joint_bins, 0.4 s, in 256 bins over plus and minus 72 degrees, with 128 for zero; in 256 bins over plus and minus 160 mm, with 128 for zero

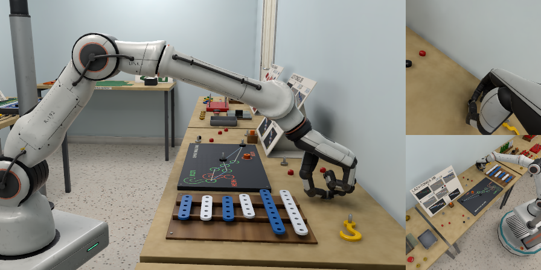R joints -24 31 78 -12 36 -5, 751 331 0, 5 2 -100, 93 37 6, 0, tips 24 52 154, 26 78 156, 9 62 103, -14 57 92, -30 55 83. Torso joints 300. Base. Camera 817 -594 372, -40 89 -24, 91 41 1

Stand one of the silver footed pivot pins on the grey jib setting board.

128 128 128 128 128 128 0 129 130 128 129 127 128 128 128 126 128 128 126 128 129 126 128 128 128 128
